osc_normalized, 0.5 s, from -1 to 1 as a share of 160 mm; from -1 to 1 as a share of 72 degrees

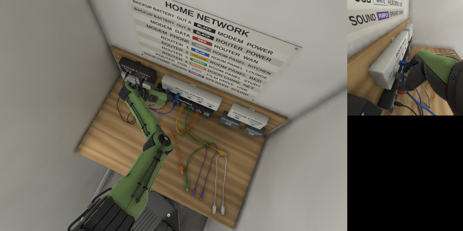R 330 -649 1000, 11 -54 -84, -98 -22 1, 27, tips 21 15 126, 15 71 126, 7 43 74, -10 40 66. Base. Camera -6 -333 2063, 21 -23 -95, -76 -65 -1

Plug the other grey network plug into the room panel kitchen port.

[-0.001, 0.005, -0.004, 0.000, 0.000, 0.000, 0.86, -0.038, 0.111, -0.013, 0.006, -0.059, -0.006, 0.000, 0.000, 0.000, 0.000, 0.000, 0.000, 0.000, 0.000, 0.000]
